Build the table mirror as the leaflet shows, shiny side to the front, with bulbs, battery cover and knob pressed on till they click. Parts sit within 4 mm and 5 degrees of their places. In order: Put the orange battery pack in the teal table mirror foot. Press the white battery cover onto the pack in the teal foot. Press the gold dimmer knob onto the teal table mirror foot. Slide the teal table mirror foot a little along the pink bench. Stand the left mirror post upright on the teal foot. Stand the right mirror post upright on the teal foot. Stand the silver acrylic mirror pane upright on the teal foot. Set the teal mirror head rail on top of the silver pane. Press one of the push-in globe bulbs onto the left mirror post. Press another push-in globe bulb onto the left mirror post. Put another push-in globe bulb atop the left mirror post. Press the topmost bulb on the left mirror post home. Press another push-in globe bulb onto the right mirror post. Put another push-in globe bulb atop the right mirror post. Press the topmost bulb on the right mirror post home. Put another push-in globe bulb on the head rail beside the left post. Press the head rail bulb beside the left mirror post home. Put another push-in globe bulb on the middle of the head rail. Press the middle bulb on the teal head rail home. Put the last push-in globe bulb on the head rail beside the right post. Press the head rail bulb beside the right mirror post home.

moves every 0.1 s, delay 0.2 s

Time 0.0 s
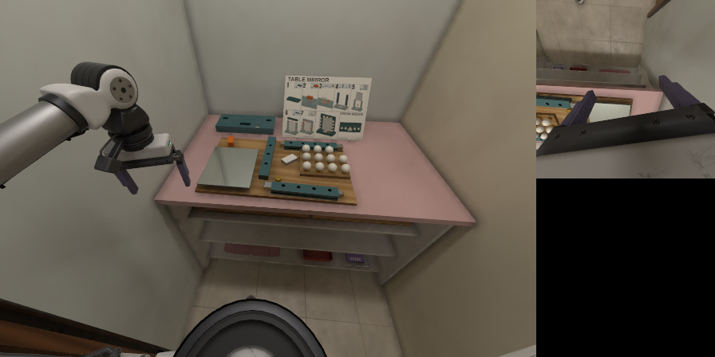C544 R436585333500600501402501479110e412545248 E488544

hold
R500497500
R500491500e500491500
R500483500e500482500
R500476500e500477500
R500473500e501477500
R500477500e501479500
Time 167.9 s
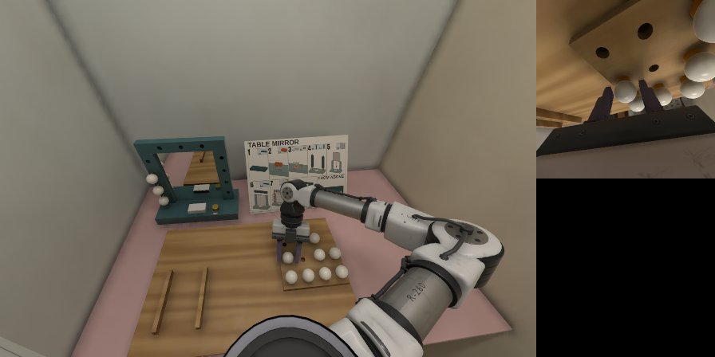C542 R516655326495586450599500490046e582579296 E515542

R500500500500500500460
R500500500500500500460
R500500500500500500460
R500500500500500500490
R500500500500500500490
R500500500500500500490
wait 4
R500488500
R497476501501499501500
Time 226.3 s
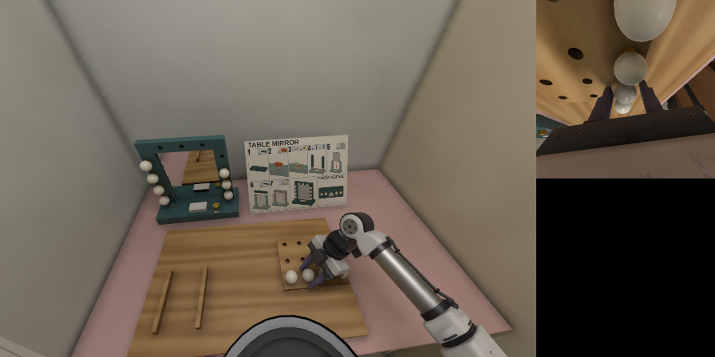C542 R529655313455587479541499409046e590607242 E515542

hold
hold
R500500500500500500464
hold
hold
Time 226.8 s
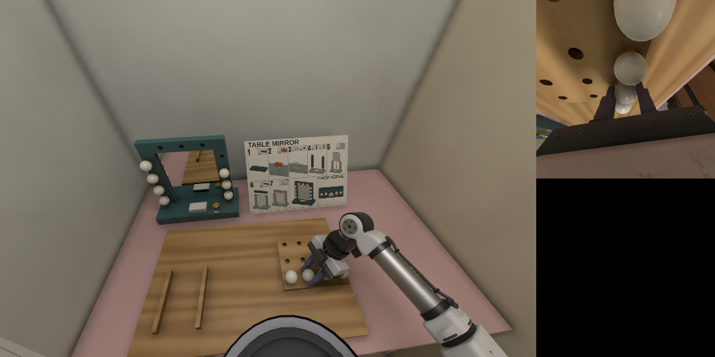C542 R529655313455587479541499409034e591606242 E515542

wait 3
R500488500
R499476503501500500500
R493471516506499499500
R486472531512498499500e504491522
R481474540516498499500
R478475543518498499500
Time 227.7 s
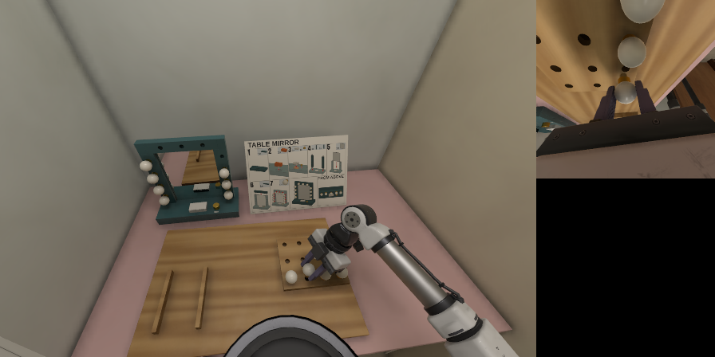C542 R528648315456588481541501409034e592604245 E515542

R475476543520498500500
R474475542520498501500
R473474540519498502500e497500526
R472474538519497502500e496499526
R471474537520497502500e495501525
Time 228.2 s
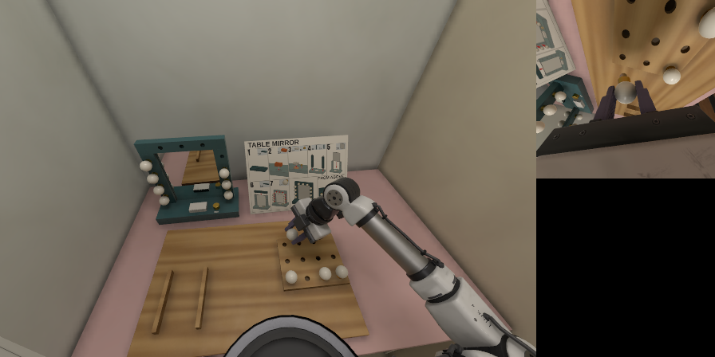C542 R517635336457590507545528415034e591602261 E515542

R471473535520498503500e493502524
R471473533519498504500
R472473531519498504500
R472475529519498503500
R472476528520498503500
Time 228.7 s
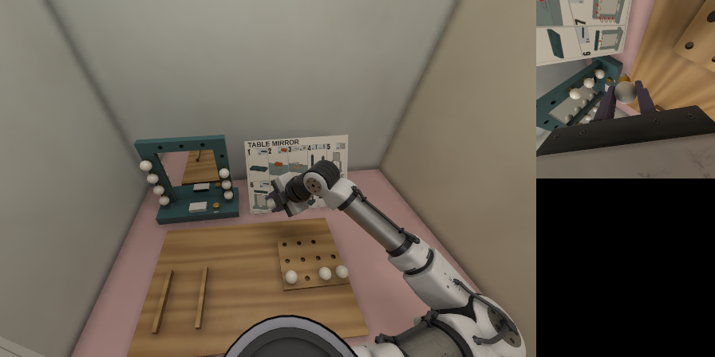C542 R499619357451579537547559435034e588602275 E515542

R473480526520498502500
R474484524519499501500
R474489522519500500500
R474494519519500499500
R472498515519499497500
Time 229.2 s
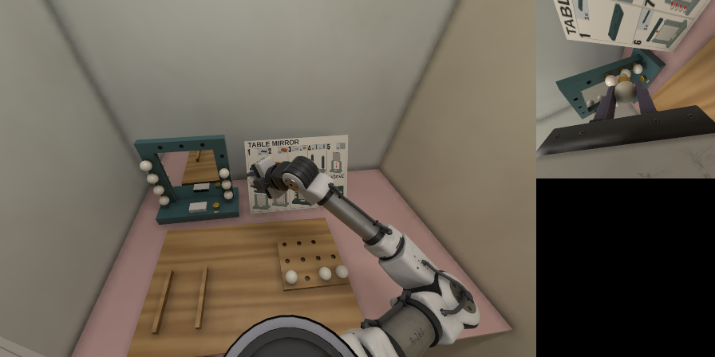C542 R486608371447562558546579459034e582606286 E515542

R469498510519499497500
R465495506519498498500
R464492505517498498500
R470494507513499499500
R479497509510499500500
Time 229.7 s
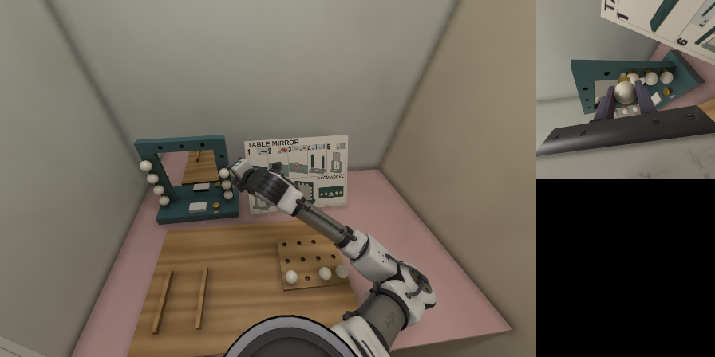C542 R468604379446537576549587493034e573616294 E515542

R489499507
R497500504502500500500
R500500502
hold
hold
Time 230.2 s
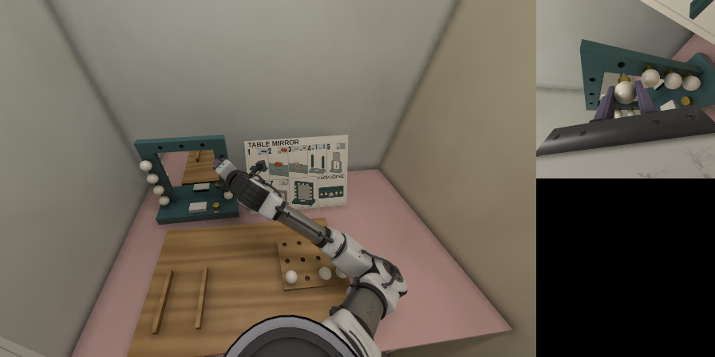C542 R458602382445526580550586507034e566621299 E515542

R500500500
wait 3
R499499507
R497499514
R497499515
R499499513
R499499511
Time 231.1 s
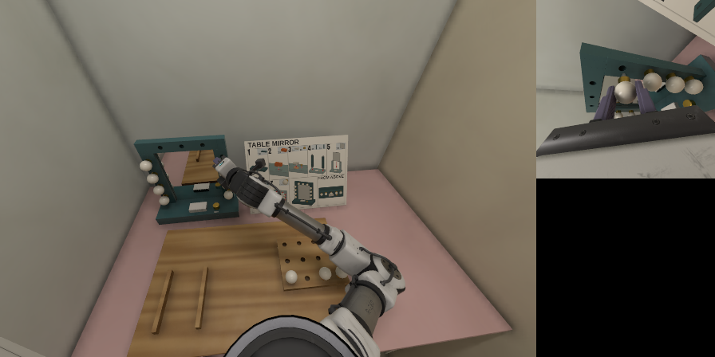C542 R457602385445526580550586507034e565620301 E515542

R499500509
R499500507
R499500504
hold
hold
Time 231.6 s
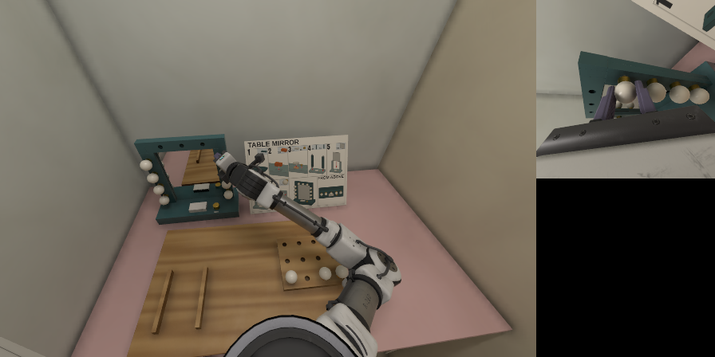C542 R457602391445526580550586507034e563619304 E515542

hold
R499500503
R499500505
R500500501
R500500497500500501517
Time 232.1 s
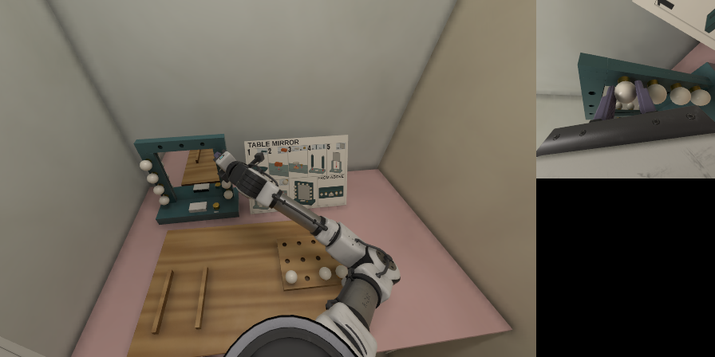C542 R456602392445526580550586507034e563618305 E515542

R500500497
hold
hold
hold
hold
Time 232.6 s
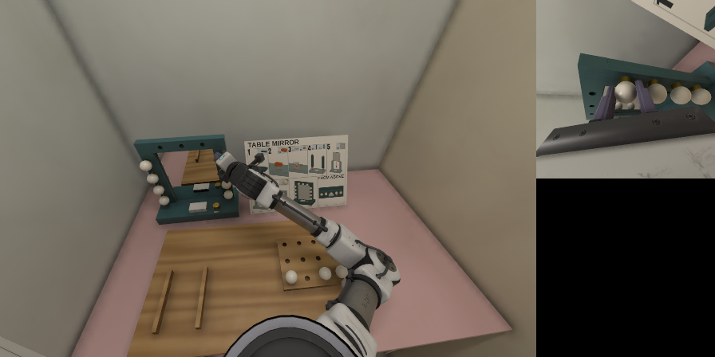C542 R456602391445525580549587506042e563619304 E515542

hold
hold
hold
R502500487
R504500474500500500536
R509499470497501500500
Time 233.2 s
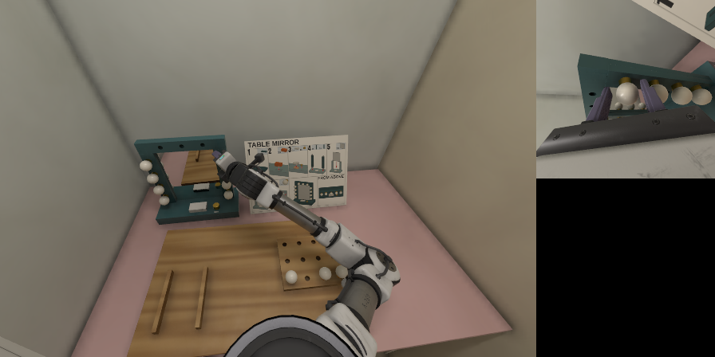C542 R456602391445525580549587507051e563619304 E515542

R514497475493502501500
R519495488487502502500
R521494500483502503500
R521494505482502503500
R520494505482502503500
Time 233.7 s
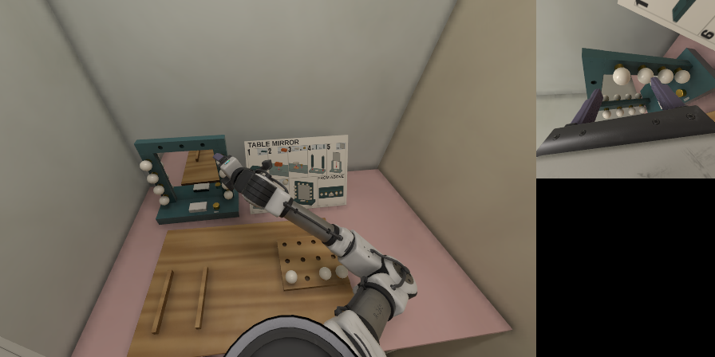C542 R464600380447535577548588493087e569618298 E515542

R518494503482502503500
R515494501482502503500
R513495501481502502500
R512495501481502502500
R510495501482503502500
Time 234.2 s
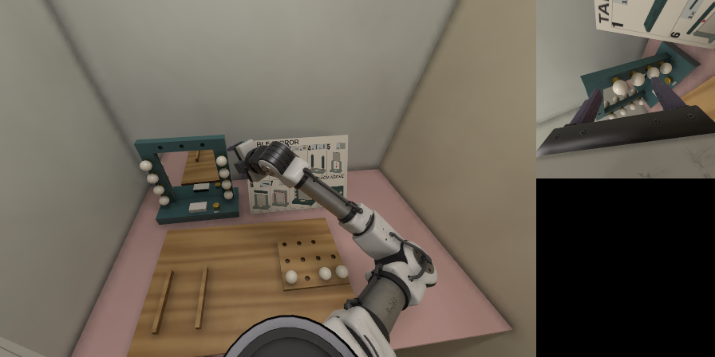C542 R473597381447556564542582462087e574605301 E515542

R509495503482503502500
R506495505482504503500
R505495506482504503500e492482514
R502494507482504502500e491481515
R500493509483504502500e488481517
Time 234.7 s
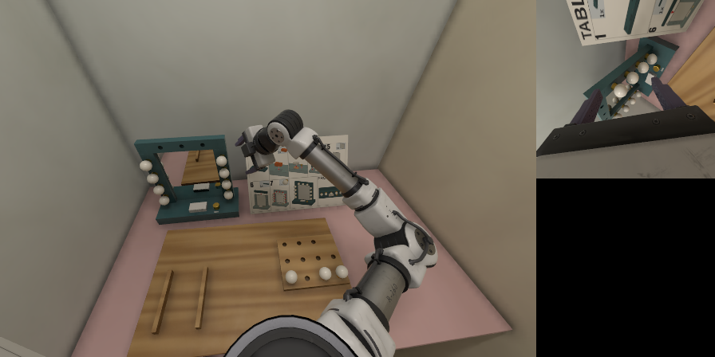C542 R478595383448573544536566433087e572595307 E515542

R497492510483505503500e486481518
R496491511482505503500
R494490510482505503500
R491489510483505503500
R489489510483505503500
